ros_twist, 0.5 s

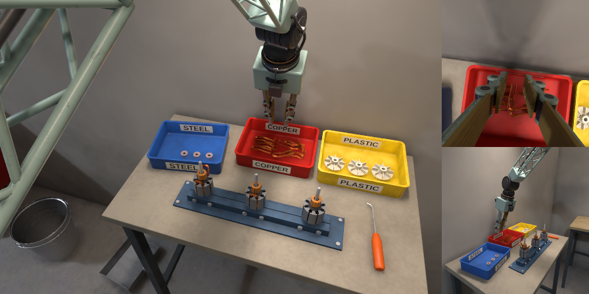R 961 -462 95, 26 -8 -96, -30 -95 0, 33. Base. Camera 212 -343 701, 72 6 -69, 3 -100 -6

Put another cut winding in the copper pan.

twist: {linear: {x: -0.185, y: 0.057, z: 0.091}, angular: {x: 0.04, y: 0.16, z: 0.00}}
gripper: {position: 0.033}
cmd_vel: {linear: {x: 0.000, y: 0.000}, angular: {z: 0.000}}
